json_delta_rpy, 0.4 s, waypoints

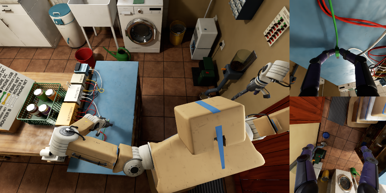R 228 -439 265, 0 0 -100, 0 100 0, 126, tips 0 -74 146, 0 74 147. L 360 438 38, 32 -5 -95, 51 85 12, 7, tips 0 10 146, 0 -13 146. Base. Camera -54 227 1077, 47 -9 -88, -24 -97 -3

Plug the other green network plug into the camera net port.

{"right": {"position": {"x": -1.3, "y": 0.4, "z": 0.4}, "rotation": {"roll": 0.0, "pitch": -0.1, "yaw": 0.0}}, "left": {"position": {"x": -53.1, "y": 34.7, "z": 57.6}, "rotation": {"roll": -14.9, "pitch": 8.7, "yaw": 24.1}, "grip": 0.00, "thumb": {"thumb_x": 0.0, "thumb_y": -18.2, "thumb_z": -9.7}, "index": {"index_x": 0.0, "index_y": 27.5, "index_z": -14.5}}, "base": {"forward": 0.0, "left": -0.1, "turn_left": 0.0}}
